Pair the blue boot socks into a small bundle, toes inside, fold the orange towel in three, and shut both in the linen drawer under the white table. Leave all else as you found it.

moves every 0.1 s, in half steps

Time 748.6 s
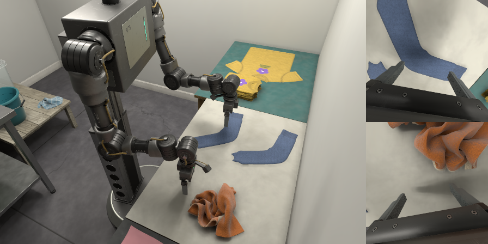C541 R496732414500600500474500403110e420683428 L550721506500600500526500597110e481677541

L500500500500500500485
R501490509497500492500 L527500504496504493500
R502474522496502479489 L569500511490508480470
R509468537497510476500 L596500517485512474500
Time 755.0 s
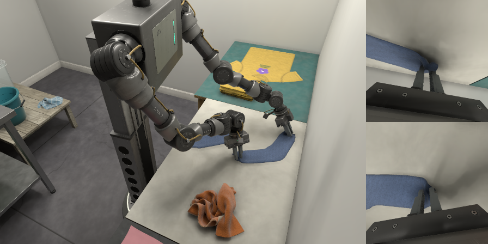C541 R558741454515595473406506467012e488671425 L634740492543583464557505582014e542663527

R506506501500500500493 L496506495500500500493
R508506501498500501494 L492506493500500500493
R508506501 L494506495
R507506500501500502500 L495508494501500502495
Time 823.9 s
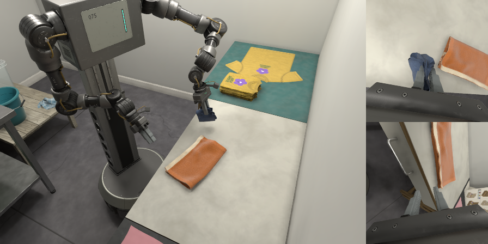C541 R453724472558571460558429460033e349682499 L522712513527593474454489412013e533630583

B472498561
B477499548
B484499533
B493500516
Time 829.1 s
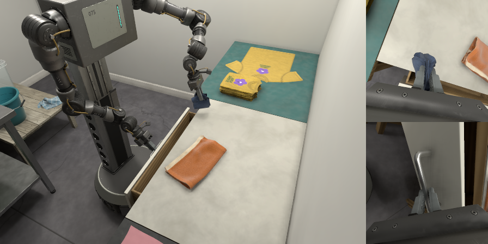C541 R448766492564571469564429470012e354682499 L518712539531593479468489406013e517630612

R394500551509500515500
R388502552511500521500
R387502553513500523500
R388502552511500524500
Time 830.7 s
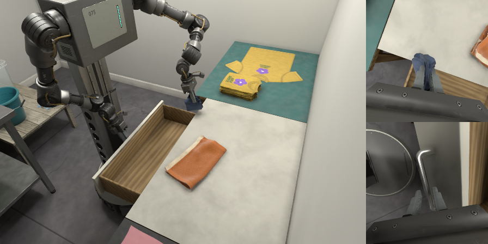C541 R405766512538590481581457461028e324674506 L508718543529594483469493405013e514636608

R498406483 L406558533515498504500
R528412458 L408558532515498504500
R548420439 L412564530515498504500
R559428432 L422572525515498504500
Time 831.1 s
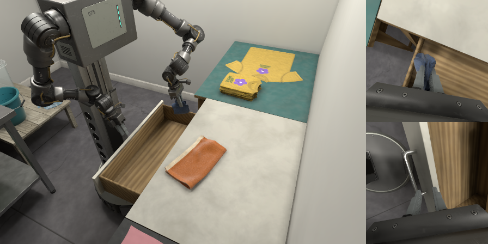C541 R408745505538591482582458460028e320672505 L486732550526596494470503405013e507648601

R564438428 L438586517515498510500
R568444426500500500504 L455598508516498512500e467536477
R571454426500502503500 L476606499514498514500e472528471
R577466425503504505508 L490606490513500513500
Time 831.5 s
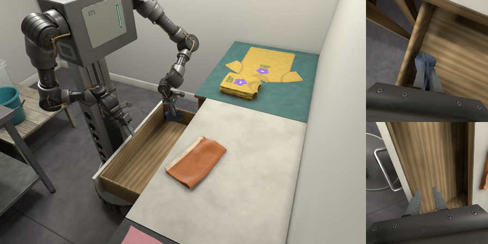C541 R422734490537591482582458460032e332678501 L476752553519598506470511405013e499657595

R579478425504506508500 L494590475515500510500
R581486426505508509505 L490572464518498506500
R581492426505508509500 L485556455519498502500
R582496425505508509504 L483548451516498500500
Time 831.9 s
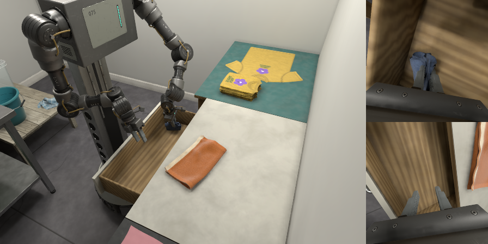C541 R439730475531594484582465455041e355683493 L474769546514598517470521407013e489663579

R581498426505508509500 L484542449512498497500
R580496428505508509504 L486536453508498496533
R581494426505508509500 L491520470501500498500
R581494426505508509505 L495496483493500502500
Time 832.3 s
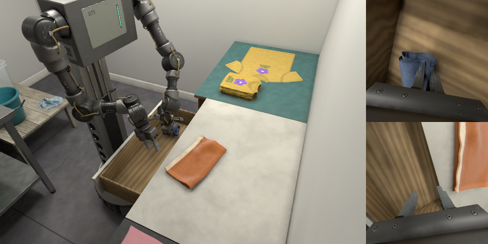C541 R456730459523596486581473449049e377681485 L471776536515596523471526408022e478666564

R583494428504508508500 L497454490489500504500
R584494429504508508504 L496416486485498503500
R583494428504508508500e599460468 L498404486482488501500
R576496430504506508500e591456465 L499412489481478498500
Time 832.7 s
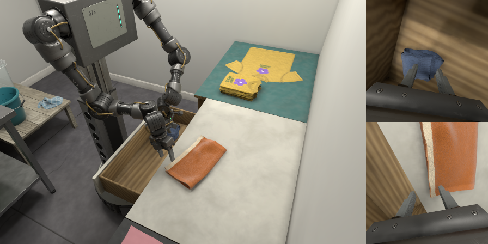C541 R474729444516598489580480443058e399674481 L470762534512598513473516405046e488663573

R546498455502504504500 L498422493482470496500
L498426496481466495500e523490536
R498498499 L498426499481466495500e531480522
L500424497479466494500e538468504
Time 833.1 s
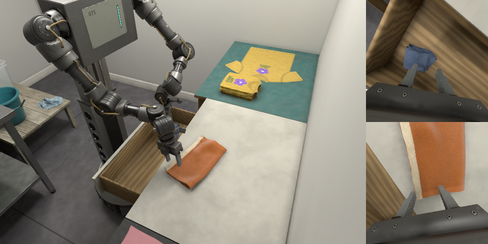C541 R479728439514598490579483441058e407670478 L470746533514599502495503400046e494660581

R500500500500500500500 L502428494481466495500e540462491
L510436487482464496500e539458480
L519446476485464496500e537452460
R498500499 L530454465490464497503e535444443
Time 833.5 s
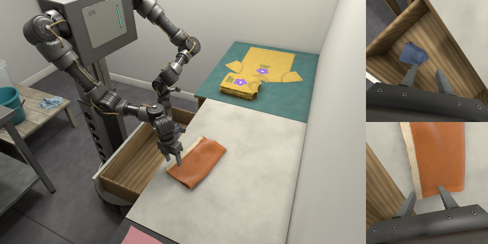C541 R480728438514599490579483441058e407670478 L472733530518598493521489403046e502652577

L548470446497464500500e530436429
L563486427503464502506e526428419
L572494414504464501500e515428413
L574498413503466502500e501448424
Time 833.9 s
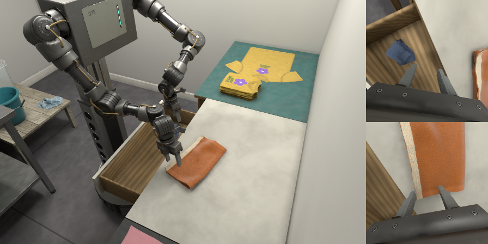C541 R479728438514598490579483441058e407670478 L484729516519598498545489411052e507638561

L572500414503466502500
L573500417503466502504
L573500417502466501500
L570500418502468501500
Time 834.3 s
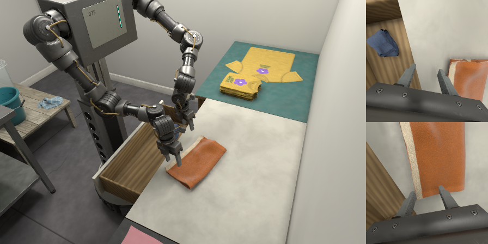C541 R479728439514598489579483441058e407670477 L499729498517598504566492425056e502633547

L554500435503476500500e453482427
L536500457503484500500e459482439
L526502470501488498500e458486449
L527502473500488500503e451490446
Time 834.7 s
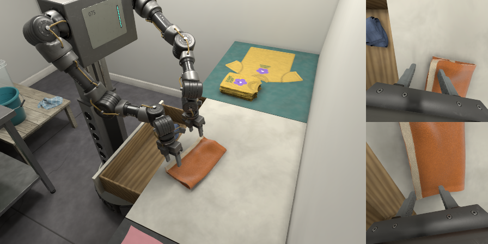C541 R479728438514598490579483441058e407670477 L508729487515598509576494435056e493629533

L525502471502488501500
L520498475500490500500
L508498486
hold
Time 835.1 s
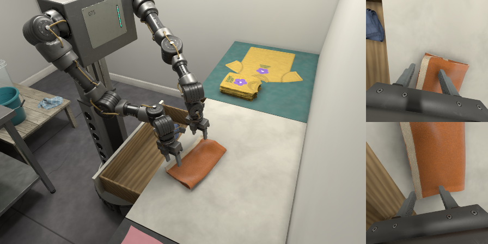C541 R479728438514598490579483441058e407670478 L512729483514599510580495440059e480629523

hold
hold
hold
hold
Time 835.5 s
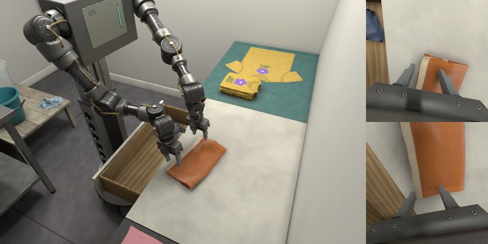C541 R479728439514598489579483441058e407670478 L512729483514599510580494440059e480629523

hold
L500498500
hold
hold
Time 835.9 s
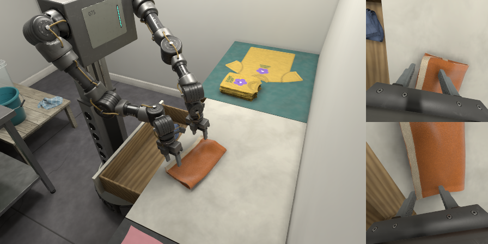C541 R479728438514598490579483441058e407670478 L512729483514598510580494440059e480629523

L500498500
hold
hold
hold
hold
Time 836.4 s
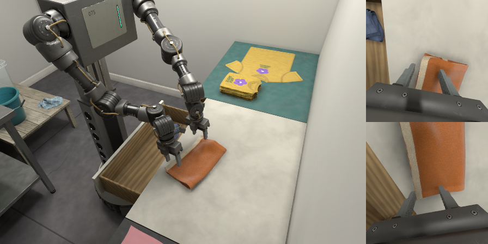C541 R479728438514598490579483441058e407670478 L512729483514598510580494440059e480629523

Re488506493
Re478510485
Re475512483
Re478510485
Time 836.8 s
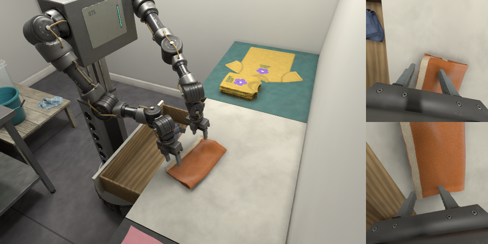C541 R479728438514598489579483441058e403672475 L512729483514598510580494440059e480629523

Re480508487
Re483506486
R498506503501502498500 L499508502493502499500
R497514508501506498500 L498514496482506501500
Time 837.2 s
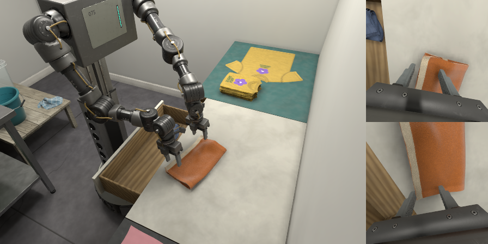C541 R479729438514598489579483441058e400673473 L512730483514599508580493440059e484629525

R497522510500508500500 L502518491473510502500
R499526512500506500500e495502503 L502522491473510502500e559522574
R497534508500504500500 L499530494479508501500e529528551
R496544502 L499540494
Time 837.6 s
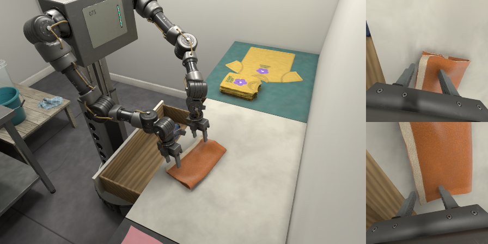C541 R479734440513598489576483437058e399674474 L512734481514599491576483437059e496633539

R497542500 L497542495
R500528500 L497530498
R501514498500502500486 L502516501498500499484
R504506498 L504508501
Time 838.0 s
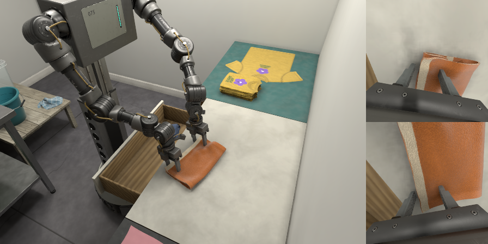C541 R478740440513599489576483437058e400673475 L512740481514598489575482437059e492636538

R505508497500500500471 L506508499500500500470
R507508495 L505510497502500501500
R504508495500500500490 L501510498503500502490
R500508497502500501490 L499512502503500502490
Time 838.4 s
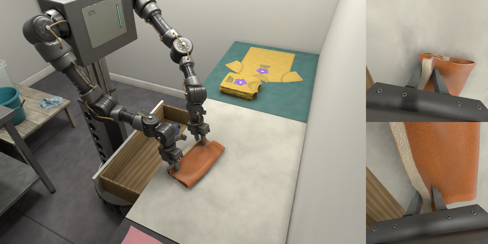C541 R480741440514598488576482437028e402672474 L513740480515598488575481437029e491636537

R500510497502500501490 L500512500502500501490
R502512497502500501490 L503514500500500503490
R502512497500500503490 L499516504502500504490
R498512499502500504492 L498516503503500502490
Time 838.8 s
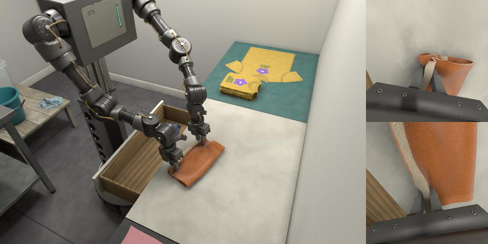C541 R480740439515598488575481437016e402672474 L514740479515598487575480437020e490637536

R498514499503500502492 L498516503503500502490
R500514497502500501493
L495516506505500504493
L495516506505500504493
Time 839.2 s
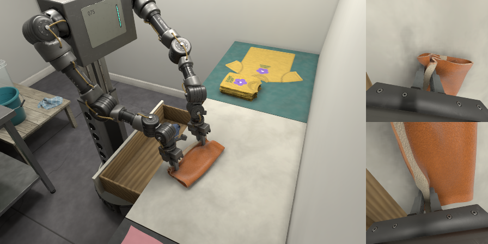C541 R480741439515598488575481437015e402672474 L514740479516598487576480438014e489637535

L495516506505502504493
L495516506503502505493
L495516506503500505493
hold
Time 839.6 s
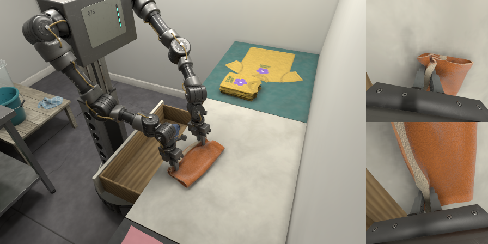C541 R480741439515598488575481437015e402672474 L514740479515598487576480437013e489637535

hold
hold
hold
R490478503 L486484512
R481444505 L475450516
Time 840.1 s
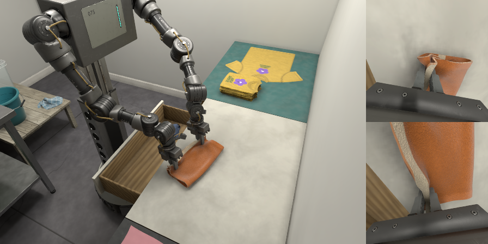C541 R479737440514598489576482437014e401673474 L512738480514598488576482437012e492636537

R473424512502498501500 L467424520502498501500
R460420522500494500500 L445418531500494500500
R444430530498490499500 L427426542500490497500
R437444532498488499500 L412440548500488497500
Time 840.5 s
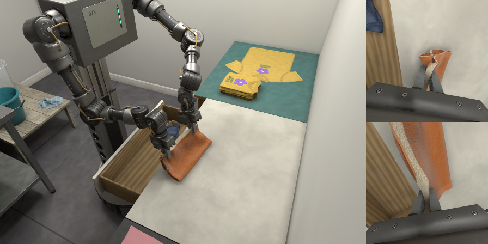C541 R470722444516598489578481441013e390677473 L501722486516598488579480441012e504631548

R434464532500486497500 L408460549500486497500
R431484532498484496500 L404484551498484496500e498508503
R430512534498482496500 L407512554498482496500e483518492
R436542533498480496500 L413542549498480496500e468542492
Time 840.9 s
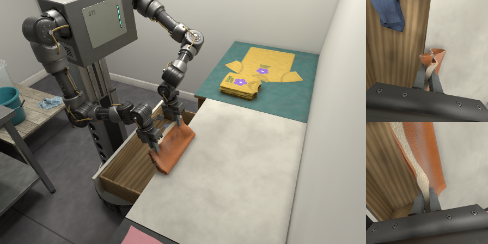C541 R457721451520598490584478451013e374681476 L481721497520597489584477451012e504633550

R448572528497482498500 L431574540500482497500e458560502
R469596516497488500500 L459596523500488500500e460560512
R489610504500494503500 L486610512500494503500e465552516
R503614500502498504500 L503614502e467546512
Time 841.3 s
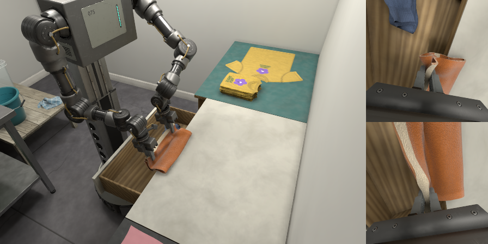C541 R451741453520598491588478458013e367683485 L474741501521597491588478458011e496645551

R499608502502500504500e527500524 L500610500501500506500e462542506
R481596508502500504500 L481598508501500506500e458542502
R462584519502500504500 L462584519501500506500
R447574525502500504500 L449574523502502504500
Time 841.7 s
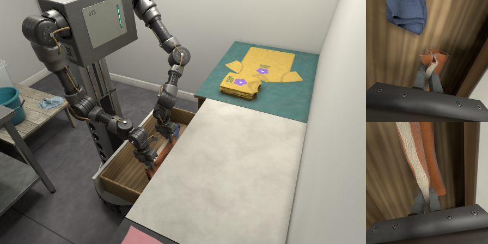C541 R446761456517598492589482457013e370682489 L469761503517598492589481458011e487654552

R443566527502500504500 L443566527502500504500
R446556526502500504500 L446556526501500506500
R446550526502500507500 L446548526502500507500
R445546528504500508500 L445546528504500508500
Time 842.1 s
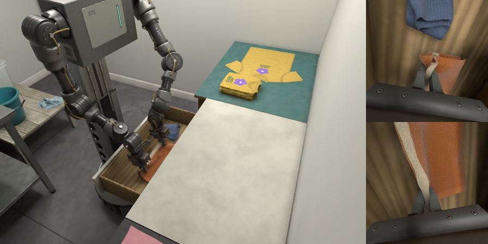C541 R435773462513599494589486457013e365683492 L457773509513599494589486457011e477661553

R454536523503500505531 L454536523503500505532
R477518510 L477518510
R494484501 L496486502e514492498
R502438497 L503440500e548476504
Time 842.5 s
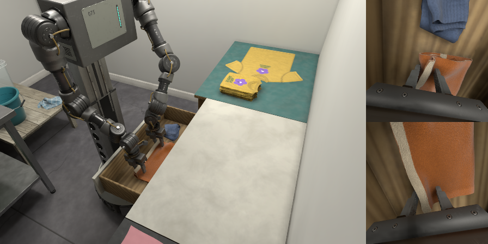C541 R430773463512599495589487457044e362683493 L453773511512599495589487457042e474664554

R503408500 L506406502e566468514
R502394501 L507394508e565466518
R498394506 L511400521496498502500e565470534
R490396513 L522412537489492507500e575470564
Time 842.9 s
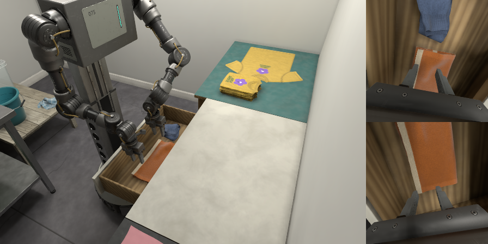C541 R430752464512599495589487457044e353683494 L454753514510599492590487458043e487657558

R482410529498500499489 L532426553483488512500e584470597
R468438556495500493500 L542442569477484513500e585468628
R458464576495500491480 L545450576476482514500
R454482581496500489500 L540456575476484514500
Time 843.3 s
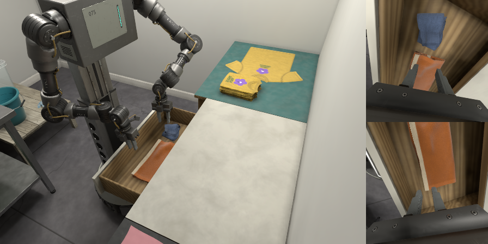C541 R423740476516598492589482457024e340681484 L463741528503598478595491470043e503651582

R455490577496500489490e463480405 L536460567477486513500
R458496569497500490500e497484401 L535466558480488512500
R462498564499500492500e534490412 L534470554481488511500
R466496560498500493493e564498435 L532472550483488509500
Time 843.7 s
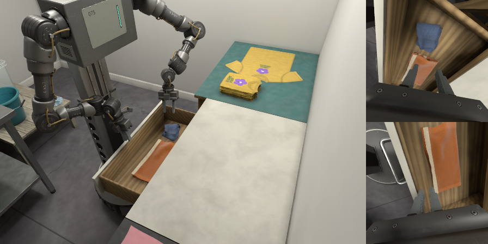C541 R415739490524597489587474458008e338678464 L470734540498594465598495480043e509643609

R465496554498500493500e571504472 L530472549485490509500
R469496552498500493500e515516552 L527474547485490509500
R469498549497500495500e441516627 L524476544487490507500
R466508547494500495494e413502630 L520478539488492506500
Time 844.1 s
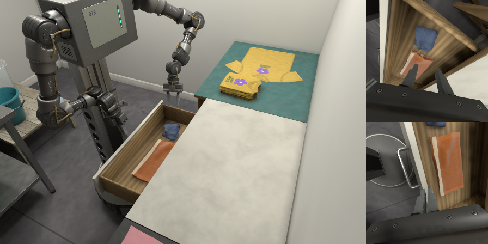C541 R409738501528595488585470458000e340680471 L476728549495590456599499488043e508636628

R465536544490500490500e419488584 L513486523492496504500
R473564540490500484500e443486537
R487588523492500484500e472492506 L501500496
R498588506496500486500
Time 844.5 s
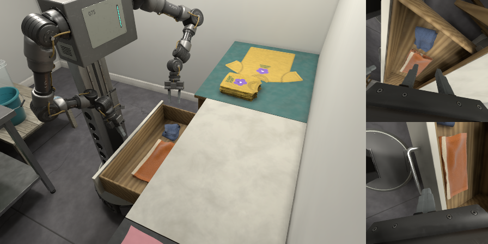C541 R404752507537591481582459461000e329678482 L477727551495588453599500489043e508633633

R502556501499500492500
hold
hold
hold
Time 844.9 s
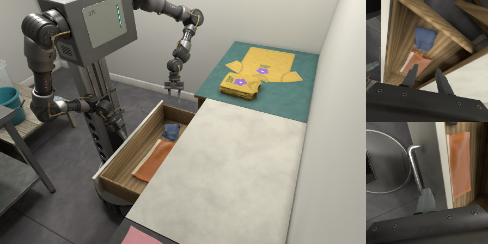C541 R405757507539590481581456461000e329678482 L476727551495588453599500489043e508633633

hold
hold
hold
R501500498 L500502500
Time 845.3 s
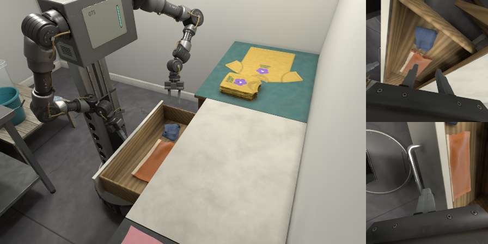C541 R405757507539590482581457461000e329678482 L477727551495588454599500489043e508633633

hold
L498502499
hold
hold
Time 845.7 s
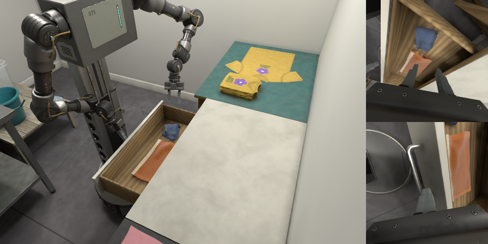C541 R405757507539590481581457461000e329678481 L476728551495588454599500489043e508634632

R513500493498500499500
R527502485
R536502483500500497500
R539502483498500496500
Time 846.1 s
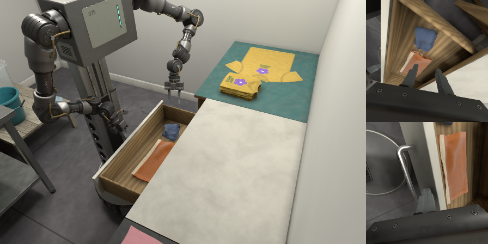C541 R410757505540590481581455461000e332678480 L476728551495588454599500489043e508634632

R561502471495500491500
R594502455492500481500
R613502447490500477500
R614502445489500479500
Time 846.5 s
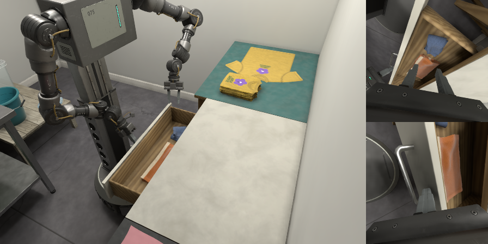C541 R426757497550583476575444463000e339680479 L476728551495588454599500489043e508634632

R613500447489500479500
R609500449489500479500e568508485
R606500449490500480500
R609500449492500481500
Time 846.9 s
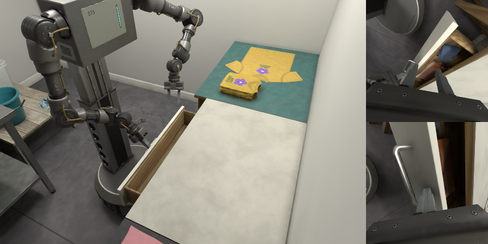C541 R447758487561574471566432468000e353682477 L476727551495588454599500489043e508634632

R609498449494500485500
R606498449
R605500450497500495500
R600500454497500495500
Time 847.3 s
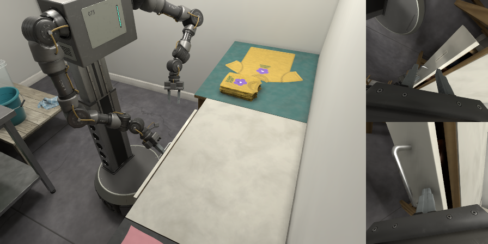C541 R467758477565569469562428469000e368682475 L476727551495588454599500489043e508634632

R574500467
R547500479
R530498488
R526498490
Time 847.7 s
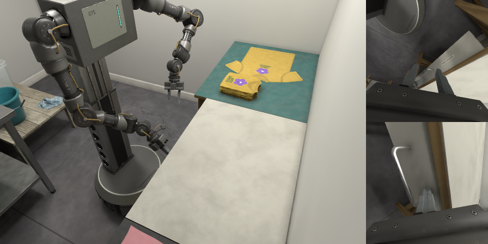C541 R475757473566569469562427470000e376681475 L476728551495588454599500489043e508634632

R500504500500500500510
R500504500500500500505
hold
R507496495
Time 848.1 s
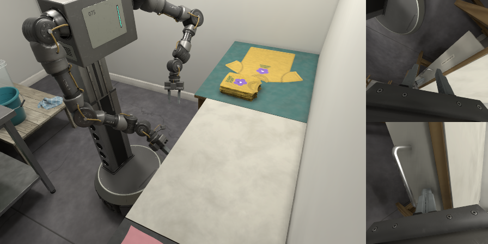C541 R474758473566569469562427470000e376681475 L476728551495588454599500489043e508634633

R501500498
R496496502
R469482514500500503500
R439464529501500506514
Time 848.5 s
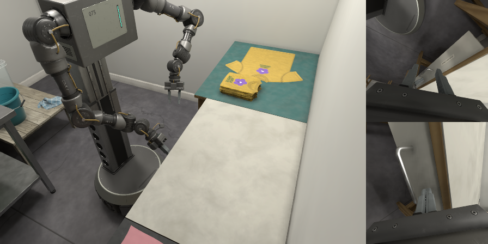C541 R471755475565570469563428470000e373681474 L477728551495588454599500489043e508634633

R428446533502500507500
R435432530504500508528
R446422526504500508500
R453416524504500508522
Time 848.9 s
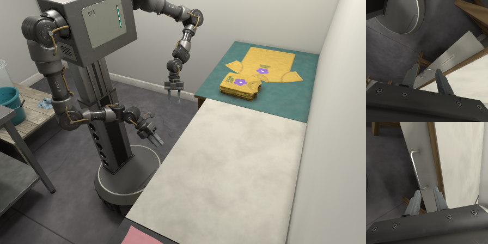C541 R458740481561574471566432468039e360682471 L476728551495588454599500489043e508634633

R455416521504500508500
R460422519502500507500
R474450513502500504500
R489480507
